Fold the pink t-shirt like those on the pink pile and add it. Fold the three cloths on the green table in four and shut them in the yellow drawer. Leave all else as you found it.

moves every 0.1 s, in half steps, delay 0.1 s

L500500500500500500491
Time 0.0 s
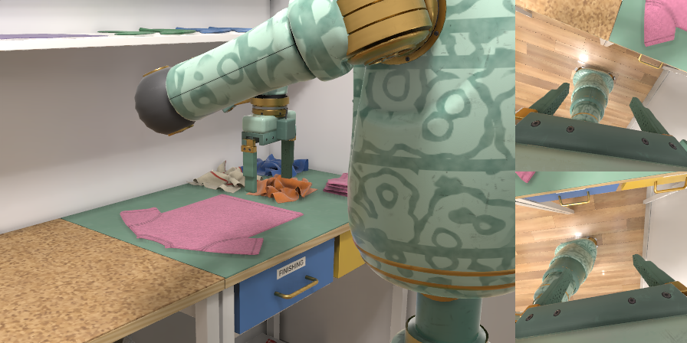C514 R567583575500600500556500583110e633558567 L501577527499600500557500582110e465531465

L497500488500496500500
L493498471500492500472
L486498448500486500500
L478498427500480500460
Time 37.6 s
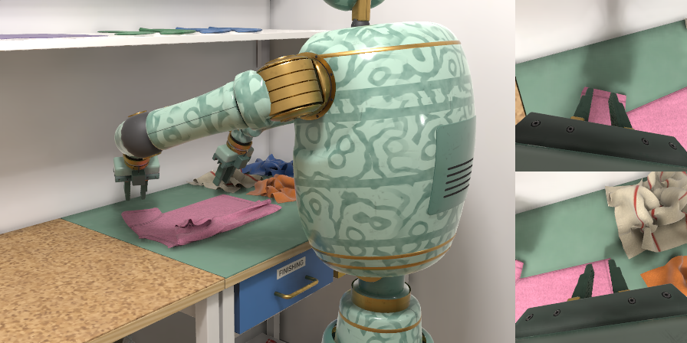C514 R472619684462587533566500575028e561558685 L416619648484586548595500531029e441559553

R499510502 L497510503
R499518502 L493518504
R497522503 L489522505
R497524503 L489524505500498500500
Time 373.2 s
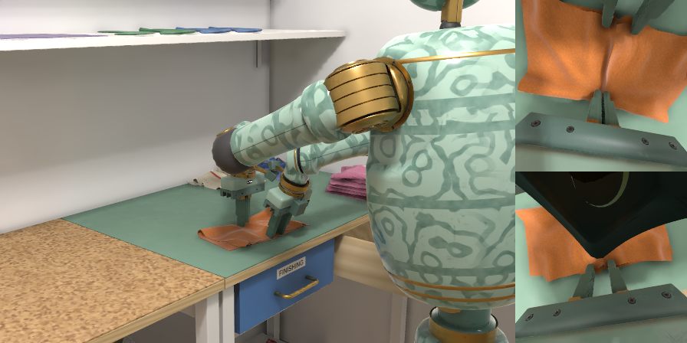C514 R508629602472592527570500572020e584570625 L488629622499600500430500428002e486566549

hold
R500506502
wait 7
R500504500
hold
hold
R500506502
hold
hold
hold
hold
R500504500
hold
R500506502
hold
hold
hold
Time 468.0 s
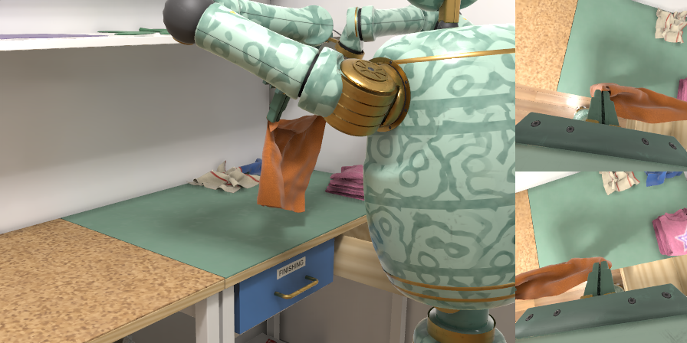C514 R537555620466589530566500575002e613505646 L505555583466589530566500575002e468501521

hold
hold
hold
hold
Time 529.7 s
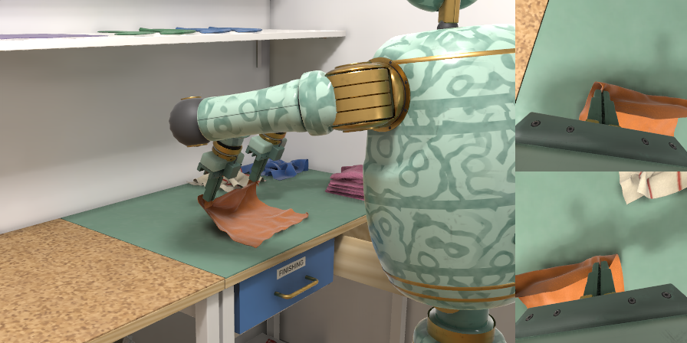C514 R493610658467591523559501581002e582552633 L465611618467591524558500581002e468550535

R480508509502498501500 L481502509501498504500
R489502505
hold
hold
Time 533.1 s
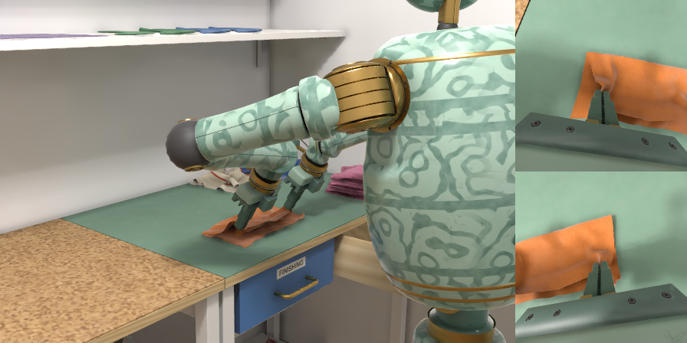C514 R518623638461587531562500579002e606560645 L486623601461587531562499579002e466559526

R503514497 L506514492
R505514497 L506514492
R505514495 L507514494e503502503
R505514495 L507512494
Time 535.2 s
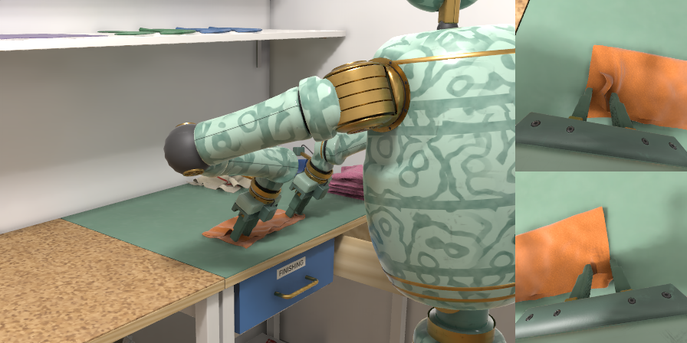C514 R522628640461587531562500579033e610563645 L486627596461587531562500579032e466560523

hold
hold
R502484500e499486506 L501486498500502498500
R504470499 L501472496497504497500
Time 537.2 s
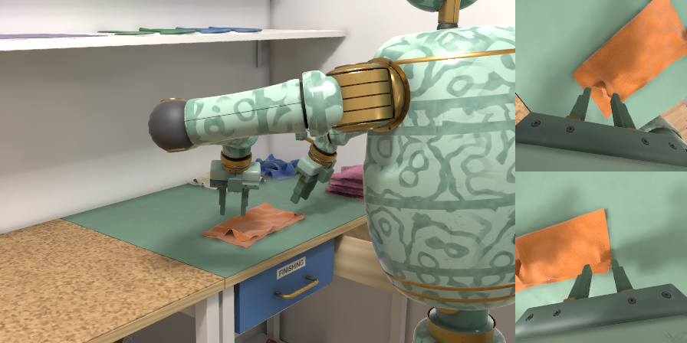C514 R525617636465589528562500579036e610556647 L482614600496595530600506496038e461547516

R500498492 L492494510492534500500
R500496492500500498500 L492494510492534500500
R500496492498500499500 L492494510494534499500
R500498492498500499500 L492496510494534499500
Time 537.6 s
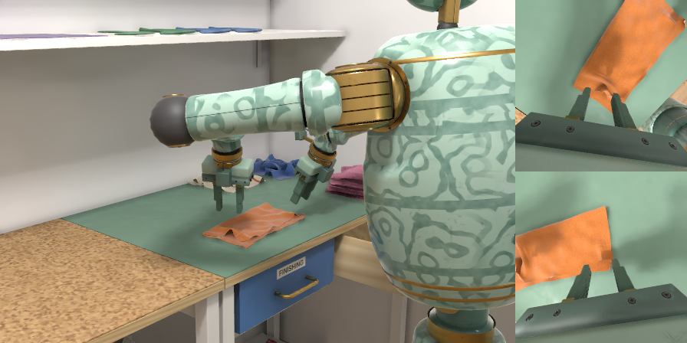C514 R525617634466590527562500579039e609555647 L480613602503597524595505470038e461546520

R498498492500500498500 L492496510494536499500
R498498492500500498500 L495496512494536499500
R499498494498500499500 L494498510492534500500
R499498494498500499503 L496498509492534502500
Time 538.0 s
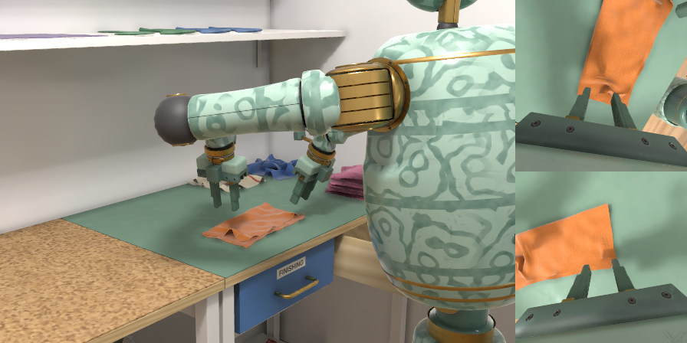C514 R524617632467591526562500579039e608555647 L478612605509598517584501446038e463547524

R496498493500500498500 L496498511494534501500
R496500493499500496500 L496498511497534503503
R496500491 L495500512499536502500
R495500489498500499500 L497500513499536504500
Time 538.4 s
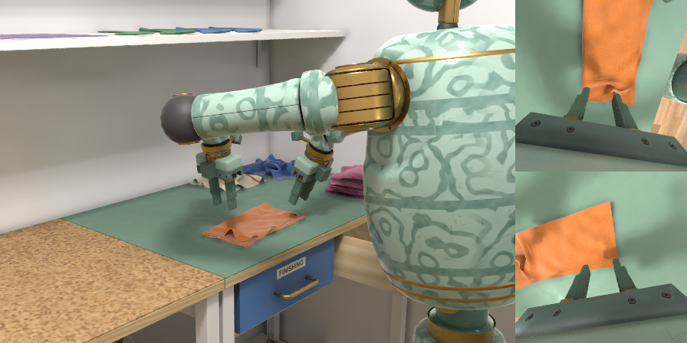C514 R523617631469592525562499579042e605555646 L477612607512599511566500425041e465547530

R493500489498500499500 L499500515499534504500
R491500490497500497503 L498500517499534504500
R491500488 L498502519499536504500
R490500486498500499500 L501502520499536504500
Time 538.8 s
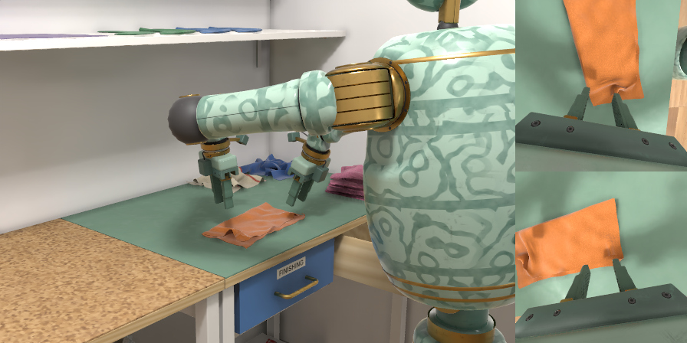C514 R522617629471593523562500579045e603555645 L477612611511599507544501410041e468549535

R490502486 L501502520501534504500
R490502486500500498500 L501502520501534506500
R490502486499500496500 L503502520499534506500
R489502486497500497500 L503500520499534504500
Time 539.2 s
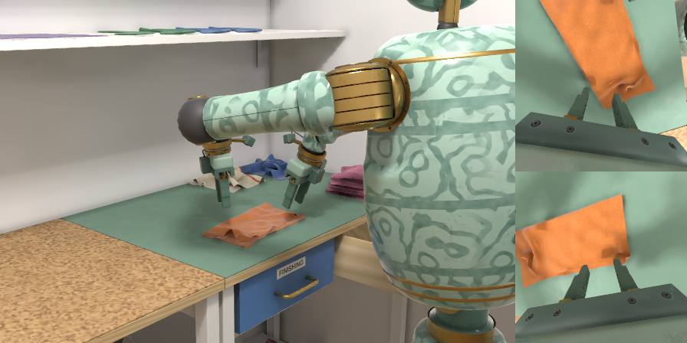C514 R519617626472593522562499579045e599555643 L477613616509600503519502402041e472550542

R488502484 L505502521499536504500
R490502484498500499503 L505504519499536504500
R490504484 L507504519501534504500
R488504484500500498500 L507502519501534504500
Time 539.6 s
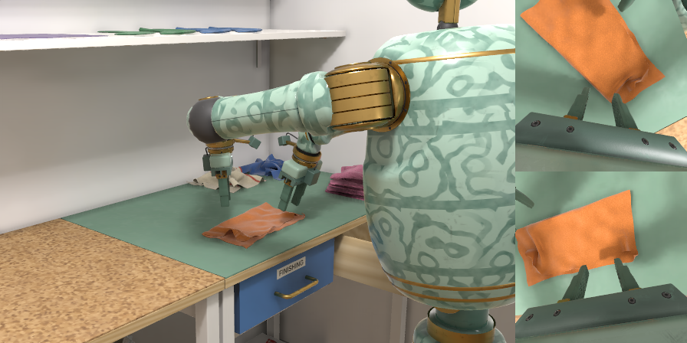C514 R517618623474594521562500579048e596555642 L478614620507600501495501400041e475551547

R488504484499500496500 L507504519499534504500
R486502485497500497500 L509504519499536504500
R484504483 L512508518501536506500
R481508480498500499503 L517514521501534506500
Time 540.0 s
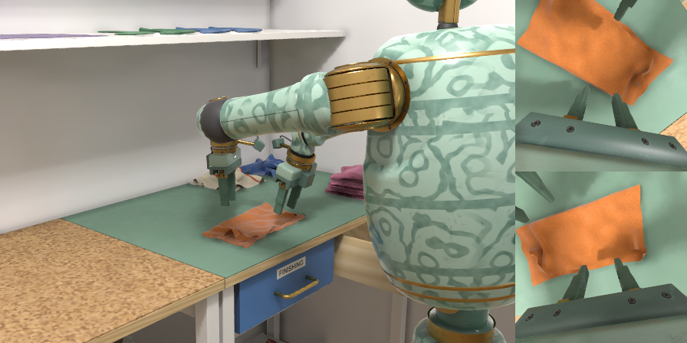C514 R513619619476595519562500579048e591556639 L480615624503600499465500406041e481552553

R476516479497500497500 L522526522501534504500
R475520479497500497500 L526534523503534503500
R477518481 L523534519503528503500
R482514484 L518524514503520503500
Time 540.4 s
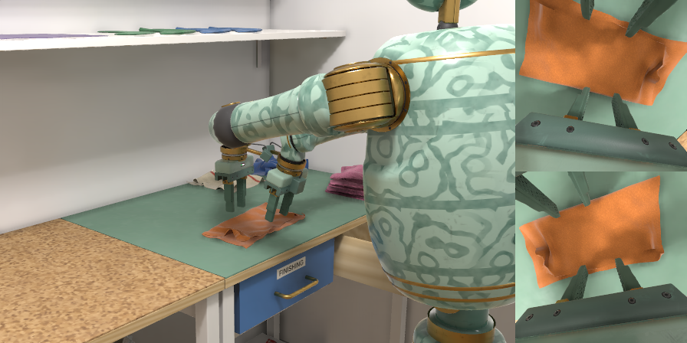C514 R508624615478596518562500578051e585558634 L485622629501600499443500418041e488556558

R492506492500500500500 L510512506
hold
R500498500
L502498500500500500500
L502500500500500500503
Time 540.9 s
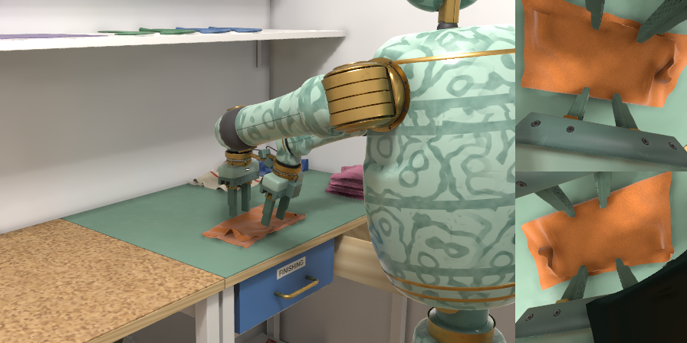C514 R507624614478596518562500578051e584559632 L486624630500600500440500420041e489557559

R501504498500500502500 L500506500
R501510498503500503500 L500512498
R501512498503500505500 L502512500e500500500
R503512497503500505500 L502512500502500500504e500500502
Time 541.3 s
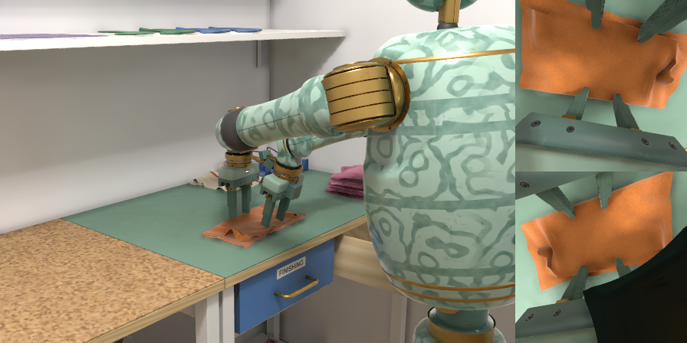C514 R507626614477595519562500578051e585560632 L486626630500600500440500420044e490557559

R504512499503500503500 L502514500e502504501
R501510498503500503500 L502514500
R501506498
R502500500500498502500 L500500500500502500500
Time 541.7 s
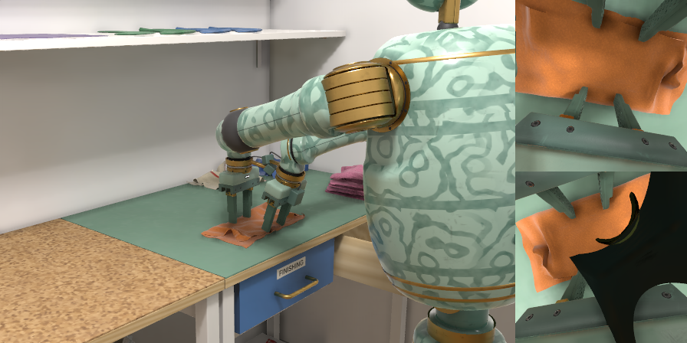C514 R507629613474594521562500578051e585562632 L486629630500600500440500420048e490558559

hold
hold
R501498498503502503500 L501500498
R501498496506502507500 L501502498
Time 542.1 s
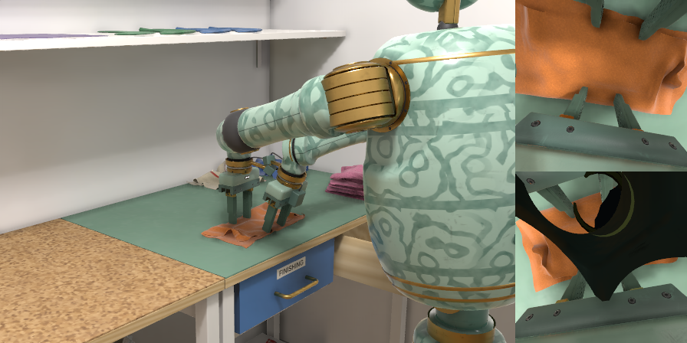C514 R507628614473594521561500579051e586562633 L486629630500600500439500421048e490558559

R503500495506500507500 L501502498
R503500495506500507500e503498503 L503500497498498500500
L501500498
L500500500500500500500
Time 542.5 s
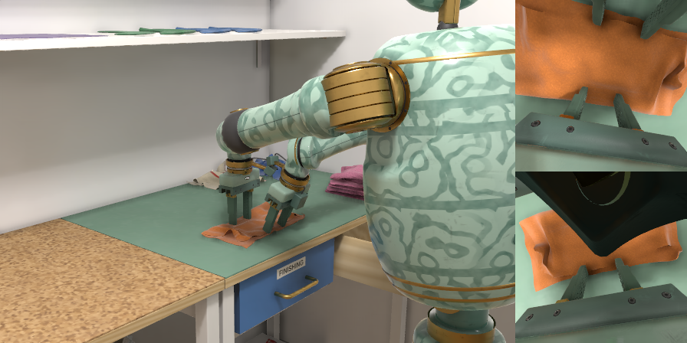C514 R508629613468591525562500578051e587562633 L486629630500600499440500420048e491558559

hold
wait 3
R500500500
L498502500
R500502500
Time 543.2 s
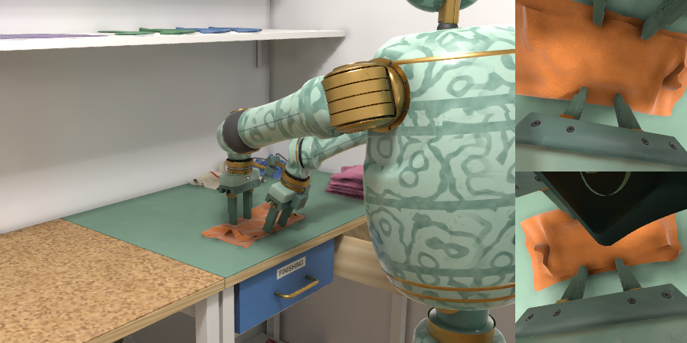C514 R508629613468591525562500578051e587562633 L486629630500600500440500420048e491558559

L497500503
L497500503
L497500503
L497500503
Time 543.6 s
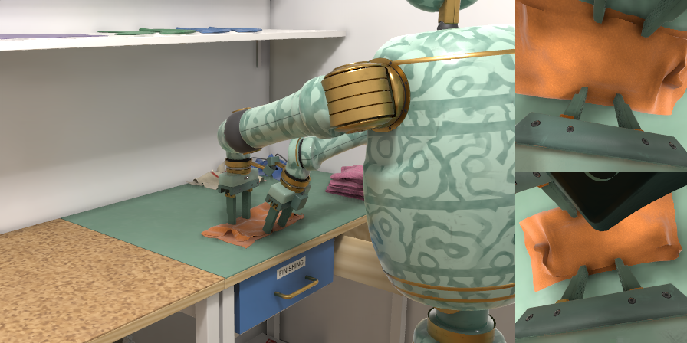C514 R508629613468591525562500578051e587562633 L486629630500600500440500420048e492558560

R500502500 L497500503
hold
hold
hold
R502498500502498501500
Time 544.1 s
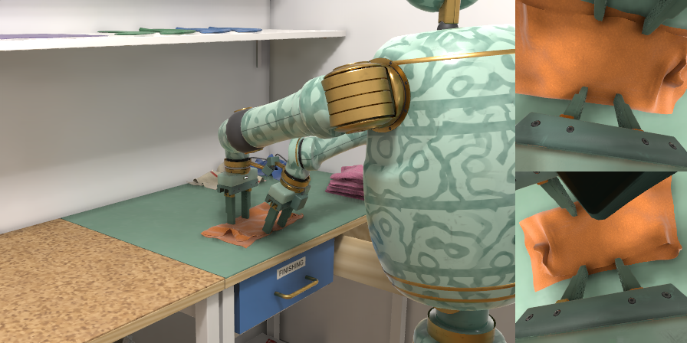C514 R508629613468591525562500578051e587562633 L485629631500600500440500420048e492558561

R502494500503496503500
R500494500503494503500
R498498500502494501500
R498502500502494501500
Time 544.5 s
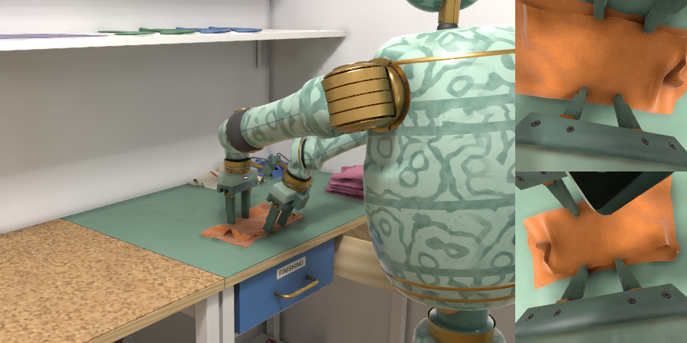C514 R508628613465590526559500581051e588562634 L485629631500600500440500420048e492558561

R500502500500494502500
R502502500
hold
hold
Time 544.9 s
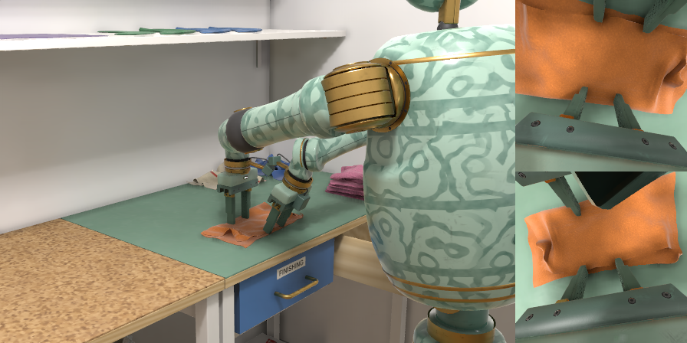C514 R508629613464590525557500582051e588563634 L485629631500600500440500420048e492558561

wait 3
R500502500 L500502500
L500504500
R500504500
L500504500
hold
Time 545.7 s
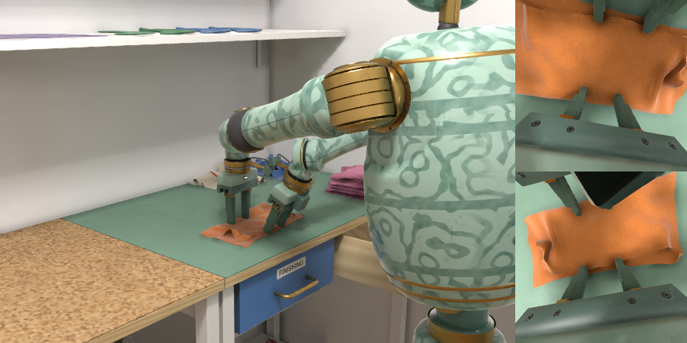C514 R508629613464590525557500582050e588563634 L485629631500600500440500420048e492558561

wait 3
R498504500500500500494 L500506500500500500494
hold
R500506500
hold
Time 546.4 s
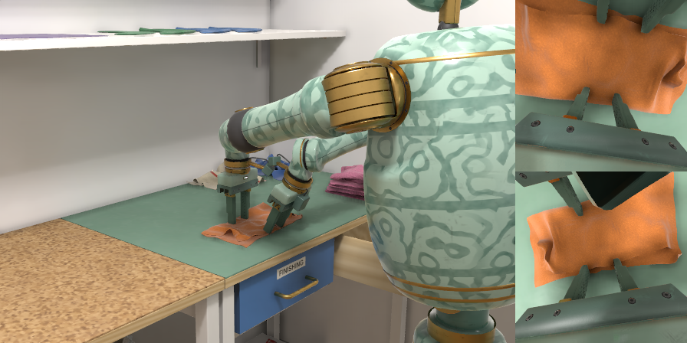C514 R507629613463590525557500582045e588563634 L485629631500600500440500420042e493558561

R500504500
hold
hold
R500506500 L500504500
hold
R500504500 L500506500
hold
hold
R500506500
hold
hold
R500504500
hold
hold
R500506500
hold
hold
R500504500
hold
R500506500
hold
hold
hold
R500504500
hold
R500506500
hold
hold
hold
R500504500
hold
R500506500
hold
hold
hold
R500504500
hold
R500506500
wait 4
R500504500
hold
R500506500
hold
R500506500500500498494 L500504500500500500495
hold
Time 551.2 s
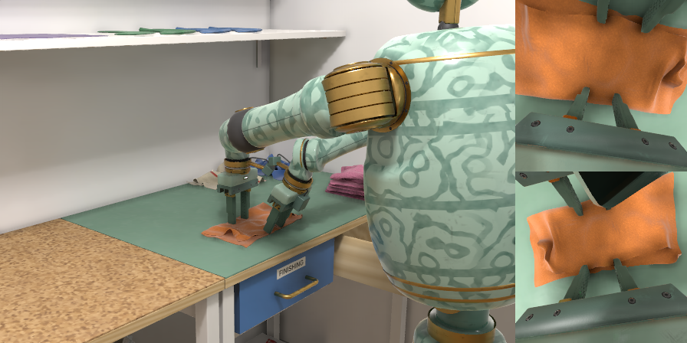C514 R507629613464590525557500582045e588563634 L485629631500600500440500420037e493558561

R500504500 L500506498500500500497
hold
R500506500500500500494 L500506498500500500497
hold
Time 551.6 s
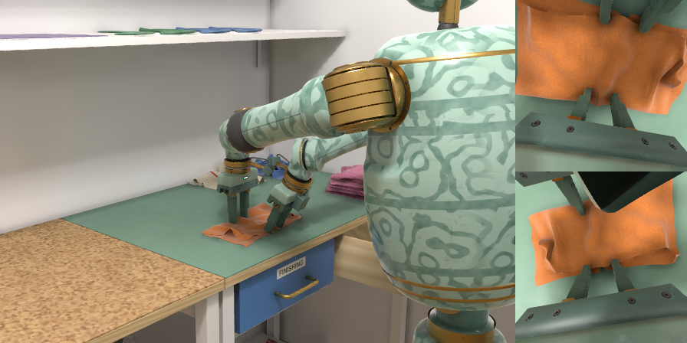C514 R507629613464590525557500582032e588563634 L485629631500600500440500420032e492558561

L500506500500500500497
hold
R500504500500500498494 L500506498500500500497
hold
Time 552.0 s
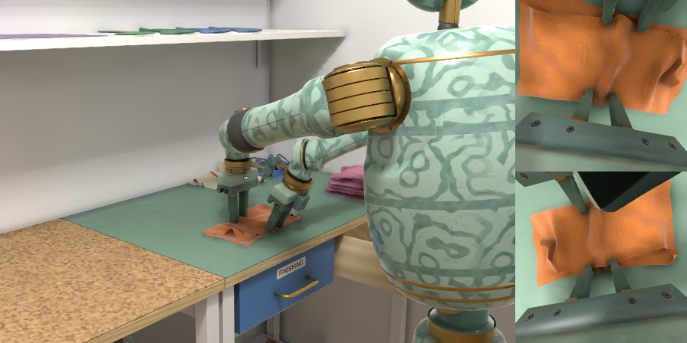C514 R507629613464590525557500582027e588563634 L485629631500600500440500420026e492558561

R500506502 L500506498500500500497
hold
R500504502500500500494 L500508500498500500497
L500506500
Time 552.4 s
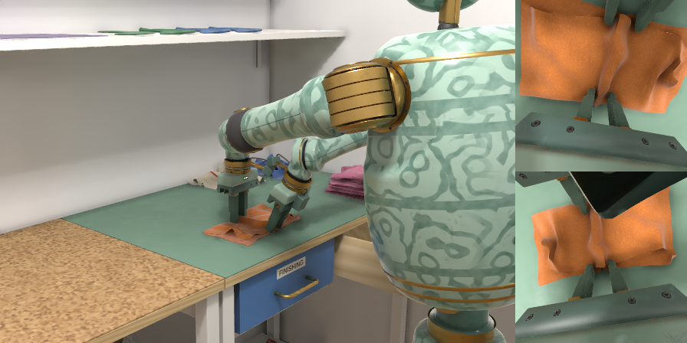C514 R507629613464590525557500582021e588563634 L485629631499600500440500420021e493558561

R500506500 L500506500500498500497
hold
R502506500502502500494 L500506498500500498497
hold
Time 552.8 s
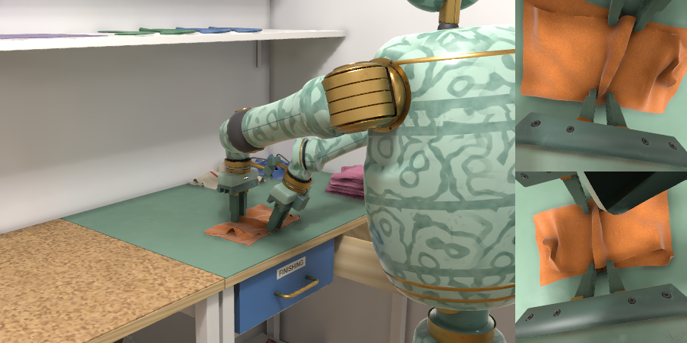C514 R507629613464590525557500582015e588563634 L485629631500600500440500420016e493558561

R500506500500500498500 L500506498500500500497
hold
R502506500500500498495 L500506500500500500496
hold
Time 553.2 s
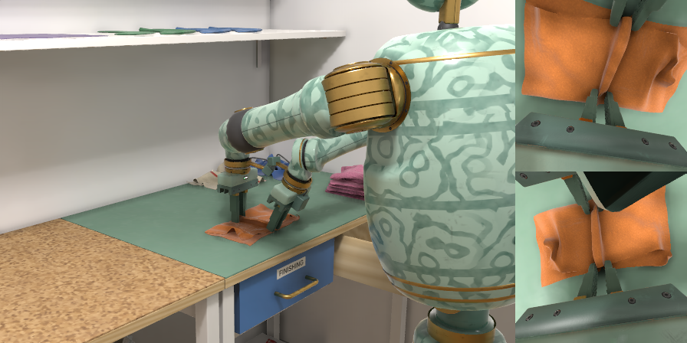C514 R507629613464590526557500582011e588563634 L485629631500600500440500420012e492558561

R502506501500500500497
hold
R502506500500500498495 L500506500500500500494
L500506498500500500494
